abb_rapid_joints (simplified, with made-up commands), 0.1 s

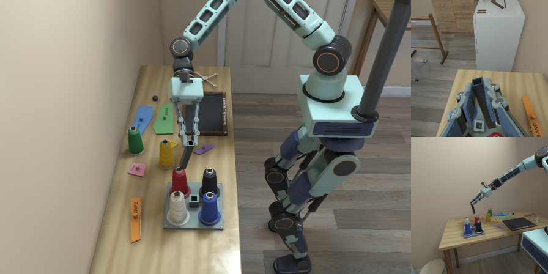R joints 28 49 58 99 24 43 68, 499 336 280, -11 83 -55, 95 25 19, 17. Torso joints 391. Base. Camera 446 1174 1057, 1 -74 -67, -100 -1 1
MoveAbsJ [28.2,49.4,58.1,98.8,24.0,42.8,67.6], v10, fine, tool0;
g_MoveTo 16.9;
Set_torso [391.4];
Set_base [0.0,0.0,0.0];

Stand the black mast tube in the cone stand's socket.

MoveAbsJ [32.2,56.8,60.9,104.1,27.8,35.6,65.4], v300, fine, tool0;
g_MoveTo 0.0;
Set_base [0.0,-0.1,0.0];
